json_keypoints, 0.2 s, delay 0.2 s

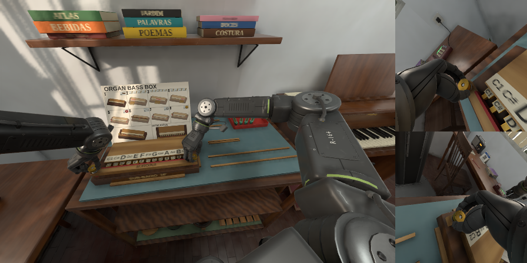R 450 -162 97, -1 -1 -100, -39 92 0, 22, tips 13 22 104, 21 56 105, 5 57 106, -8 33 53, -17 33 48. L 554 205 98, 0 0 -100, -31 -95 0, 21, tips 13 -22 104, 19 -57 105, 5 -55 104, -8 -34 52, -18 -33 47. Base. Head -24 40. Camera 133 -35 519, 70 -31 -65, -41 -91 0
{"right": {"points": [451.3, -160.7, 217.0, 458.4, -180.8, 97.1, 442.1, -142.5, 96.9], "thumb": [12.6, 22.2, 104.3], "index": [20.6, 55.6, 105.2], "middle": [4.8, 57.1, 105.5], "ring": [-8.2, 33.4, 52.9], "little": [-17.5, 32.7, 48.3]}, "left": {"points": [553.6, 204.9, 218.4, 547.5, 185.8, 98.3, 560.1, 224.9, 98.5], "thumb": [12.7, -22.3, 104.1], "index": [19.5, -56.6, 105.2], "middle": [5.1, -55.3, 104.3], "ring": [-8.4, -33.8, 52.3], "little": [-17.8, -33.3, 47.1]}, "base": [0.0, 0.0, 0.000], "head": [-0.418, 0.697]}

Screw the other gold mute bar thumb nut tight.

{"right": {"points": [450.6, -160.3, 217.4, 442.6, -171.8, 97.5, 456.4, -149.5, 97.3], "thumb": [14.8, 43.4, 97.6], "index": [18.5, 44.8, 102.3], "middle": [4.6, 44.4, 100.9], "ring": [-8.2, 33.4, 50.2], "little": [-17.4, 32.8, 45.7]}, "left": {"points": [553.4, 205.7, 218.8, 540.6, 201.2, 98.9, 565.2, 209.9, 98.8], "thumb": [14.5, -43.2, 97.0], "index": [18.0, -44.4, 101.4], "middle": [5.3, -46.8, 101.4], "ring": [-8.3, -33.7, 49.4], "little": [-16.8, -33.3, 45.4]}, "base": [0.1, 0.0, 0.000], "head": [-0.416, 0.697]}
